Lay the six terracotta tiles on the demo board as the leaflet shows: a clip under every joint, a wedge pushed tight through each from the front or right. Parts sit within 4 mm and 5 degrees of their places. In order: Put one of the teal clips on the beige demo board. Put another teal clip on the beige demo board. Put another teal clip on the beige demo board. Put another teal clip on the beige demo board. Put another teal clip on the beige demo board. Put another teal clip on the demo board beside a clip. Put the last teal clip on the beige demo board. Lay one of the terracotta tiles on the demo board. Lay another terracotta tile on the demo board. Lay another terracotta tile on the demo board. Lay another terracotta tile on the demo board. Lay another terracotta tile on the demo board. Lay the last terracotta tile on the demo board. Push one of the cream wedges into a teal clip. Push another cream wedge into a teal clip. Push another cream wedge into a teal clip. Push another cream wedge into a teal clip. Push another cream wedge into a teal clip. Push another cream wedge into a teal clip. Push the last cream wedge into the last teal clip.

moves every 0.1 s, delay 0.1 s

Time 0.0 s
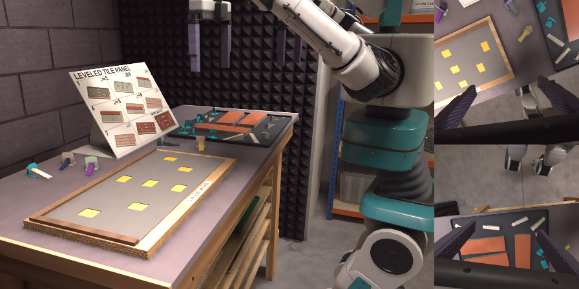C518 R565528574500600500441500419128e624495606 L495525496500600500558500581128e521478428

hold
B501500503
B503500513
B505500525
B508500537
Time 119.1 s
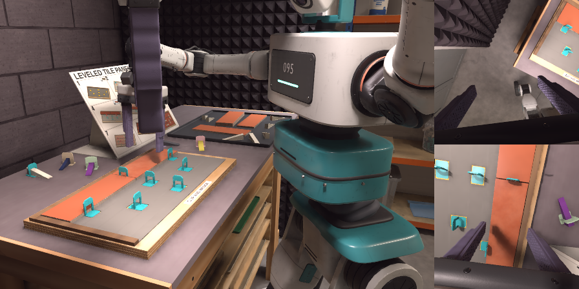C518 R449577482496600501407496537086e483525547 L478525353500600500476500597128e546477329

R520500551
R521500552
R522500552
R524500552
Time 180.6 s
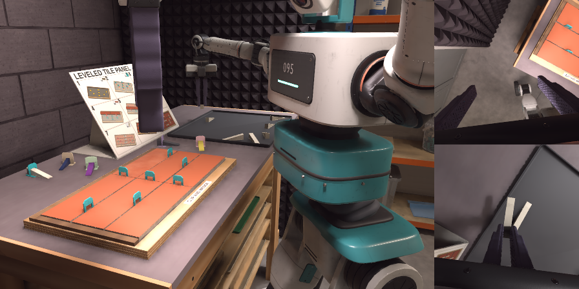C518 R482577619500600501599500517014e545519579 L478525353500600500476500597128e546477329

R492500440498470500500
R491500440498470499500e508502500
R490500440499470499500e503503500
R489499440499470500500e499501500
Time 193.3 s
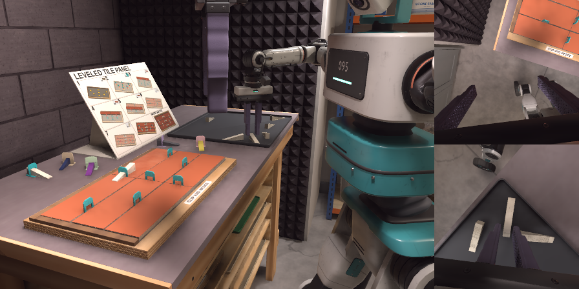C518 R531591555500600500403500476025e598519588 L498525376500600500492500600128e561477340

R500507500
R500503500
hold
hold
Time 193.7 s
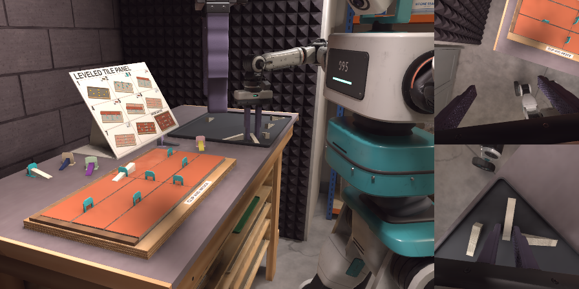C518 R531593555500600500403500476025e598519588 L498525376500600500492500600128e561477340

R500500500500501500475
hold
hold
hold
hold
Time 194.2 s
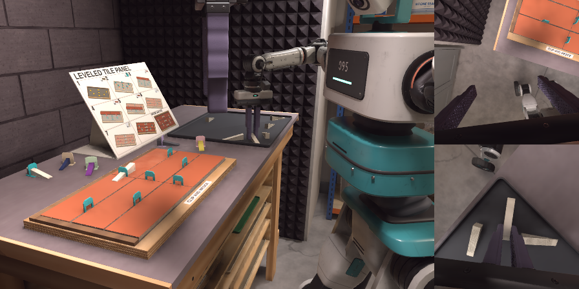C518 R531593555500600500403500477014e598519588 L498525376500600500492500600128e561477340

hold
R500498500
R500494500
R500487500
R500479500
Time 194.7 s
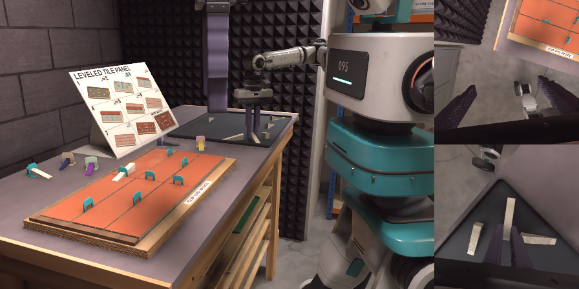C518 R531590555500600500403500477014e599519588 L498525376500600500492500600128e561477340

R500474500
R500472500
R500477500
R500485500
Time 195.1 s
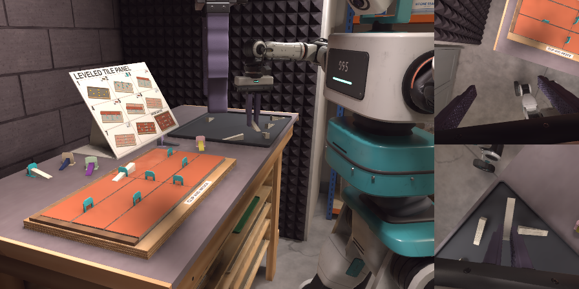C518 R531579555500600500403500477014e598519588 L498525376500600500492500600128e561477340

R500492500
hold
hold
hold
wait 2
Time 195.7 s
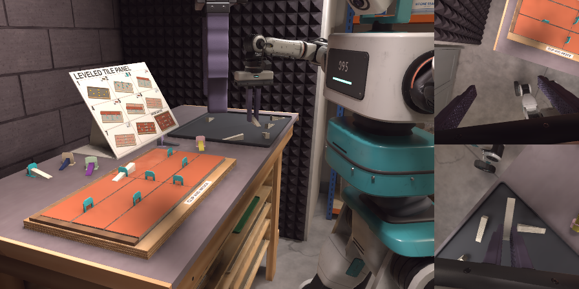C518 R531577555500600500403500477014e598520588 L498525376500600500492500600128e561477340

R499500500
hold
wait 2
R497500495
R492500489500502500500
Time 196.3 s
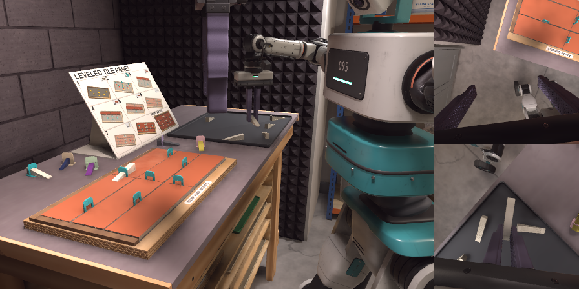C518 R531577555500600500403500477014e597520588 L498525376500600500492500600128e561477340

R485501480500504500500
R478500470500506500500
R472500460500508500500
R469500453499509500500
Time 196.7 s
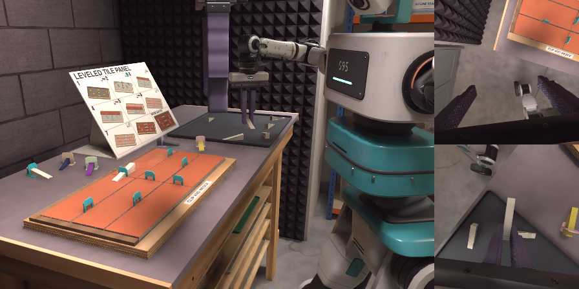C518 R523577544500600500401500484014e579522587 L498525376500600500492500600128e561477340

R469500450499509501500e438505484
R470500449500509501500e439501478
R471500448500510501500
R472500447499510501500
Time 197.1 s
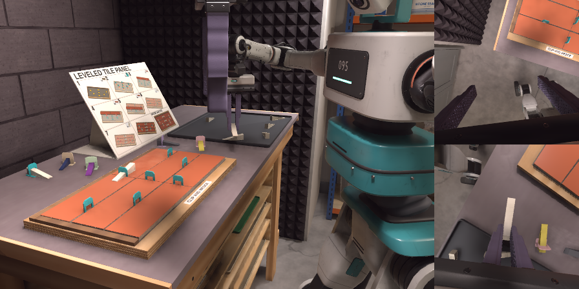C518 R509577522501600501400501499014e551524578 L498525376500600500492500600128e561477340

R473500446499510501500
R474500446499510501500
R475500445499509501500
R476500445500509501500
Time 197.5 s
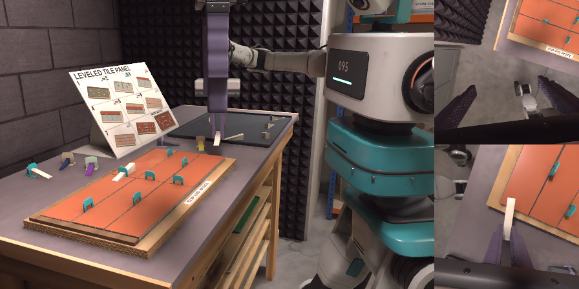C518 R497577498501600500401501514014e530525559 L498525376500600500492500600128e561477340

R477500445500510501500
R479500445499510501500
R481500448499509501500
R484500454499507501500
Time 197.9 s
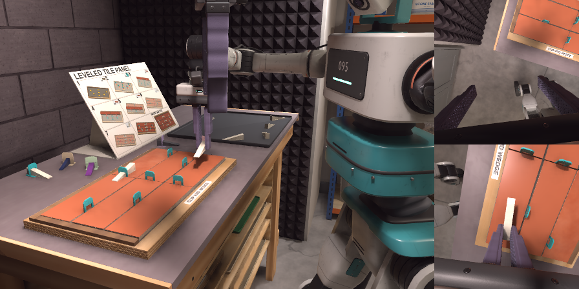C518 R488577476501600501404501527014e519524542 L498525376500600500492500600128e561477340

R489502465499505501500
R492506477499504501500
R495514488
R498520496
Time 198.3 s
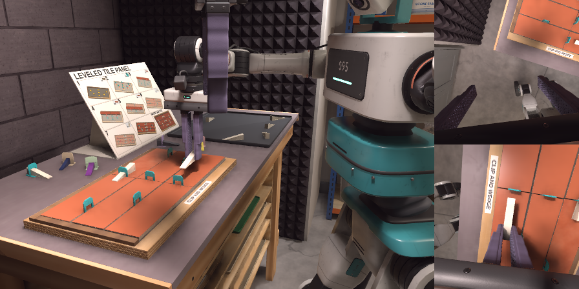C518 R483579459500600500407500536014e514525526 L498525376500600500492500600128e561477340

R499518500
R500511501
R501505500
R500502500
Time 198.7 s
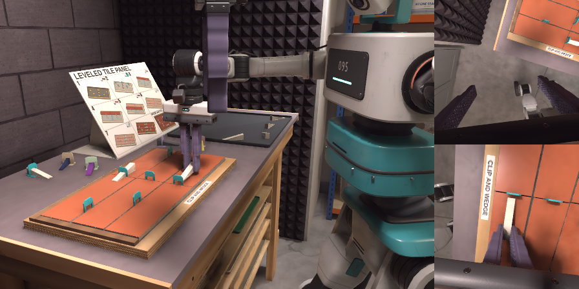C518 R483586459500600500407500536014e514527526 L498525376500600500492500600128e561477340

hold
R500500500500501500500
hold
hold
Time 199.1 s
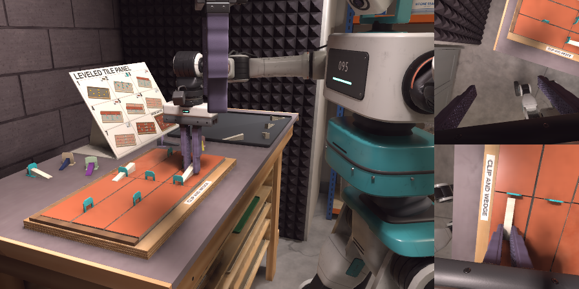C518 R483586459500600500407500536014e514528526 L498525376500600500492500600128e561477340

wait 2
R499500500
R498500500
R497500499
R497500497
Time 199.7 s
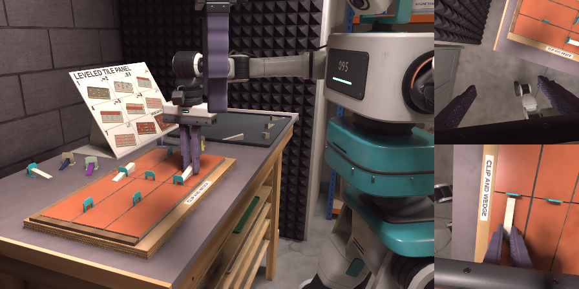C518 R482586458500600500407500536014e514527526 L498525376500600500492500600128e561477340

R498500496
R499500495
R498500495
R498500496
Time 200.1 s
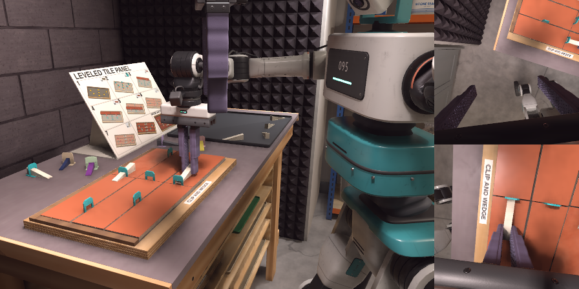C518 R481586457500600500407500537014e514527524 L498525376500600500492500600128e561477340

R498500496
R498500495
R498500495
R499501495
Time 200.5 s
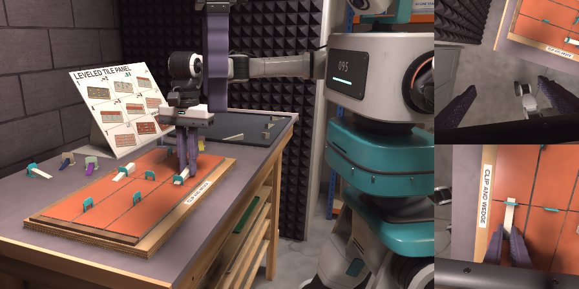C518 R480586454500600500407500537014e513527521 L498525376500600500492500600128e561477340

R499501496
R498501496
R498501495
R498501495
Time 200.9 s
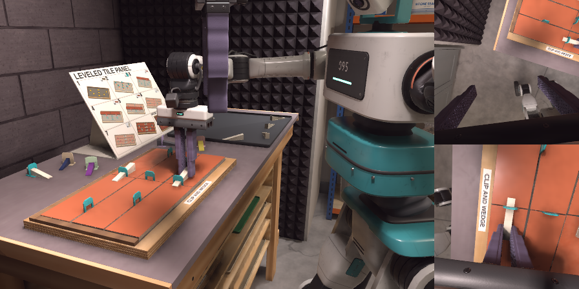C518 R479586452500600500407500537014e513527519 L498525376500600500492500600128e561477340

R498501495
R498500496
R498500496
R499501495
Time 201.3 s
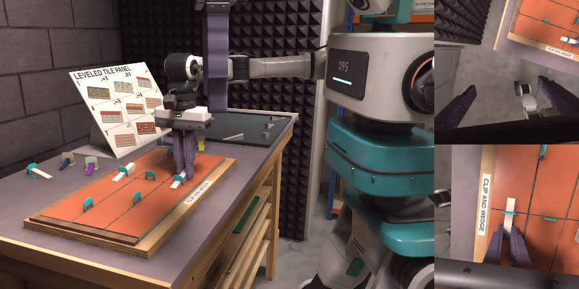C518 R479586450500600500407500537014e513527517 L498525376500600500492500600128e561477340

R499501495
R498501495
R498500496499500501500
R499500496
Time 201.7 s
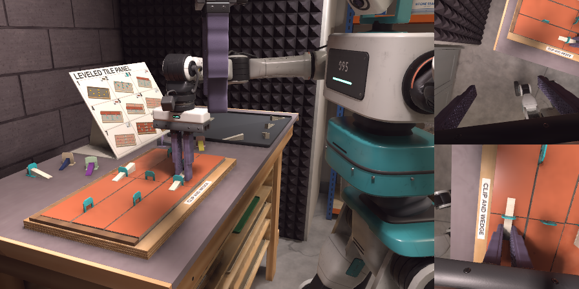C518 R478587449500600500407500537014e513527515 L498525376500600500492500600128e561477340

R498500495
R498500494
R498500493
R497500492
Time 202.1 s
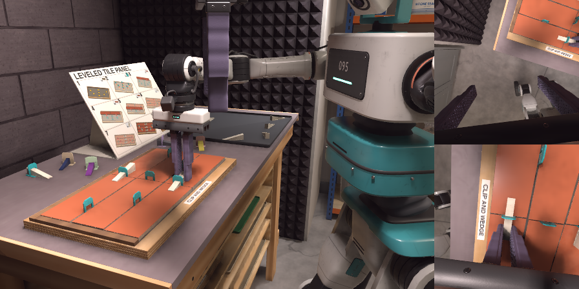C518 R478587448500600500407500537014e513527514 L498525377500600500492500600128e561477340

R497500490
R500500499499500500500
hold
hold
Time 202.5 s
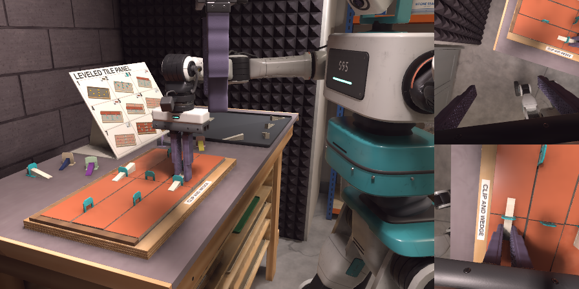C518 R478587448500600501407500537014e513527514 L498525376500600500492500600128e561477340

hold
hold
hold
R499500498498499501518
hold
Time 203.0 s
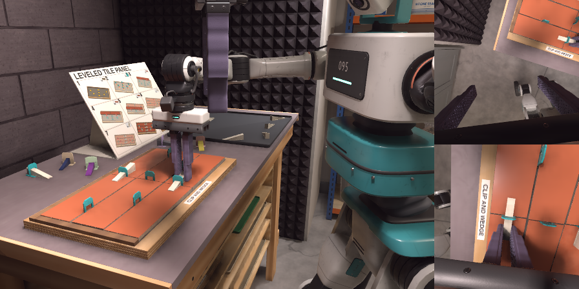C518 R478587448500600500407500536014e513527514 L498525376500600500492500600128e561477340

R499500498499500500500
hold
hold
hold
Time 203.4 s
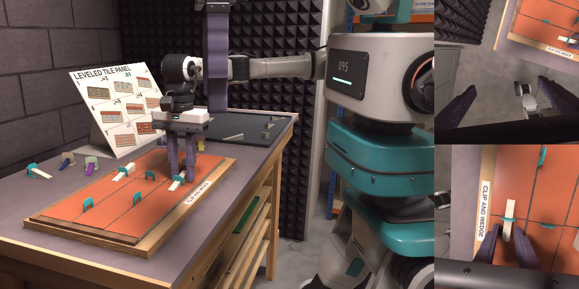C518 R478587448500600500407500536032e513527514 L498525376500600500492500600128e561477340

hold
hold
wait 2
R501500501
hold
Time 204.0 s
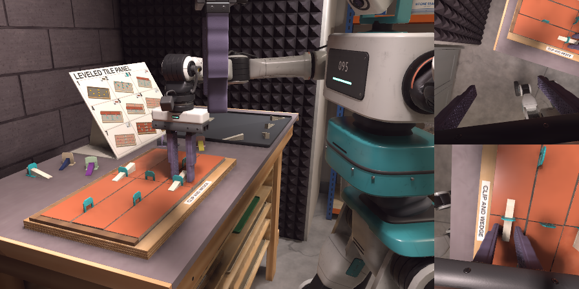C518 R478587448500600499407500536032e513527515 L498525376500600500492500600128e561477340

hold
hold
R500494500
R501488500
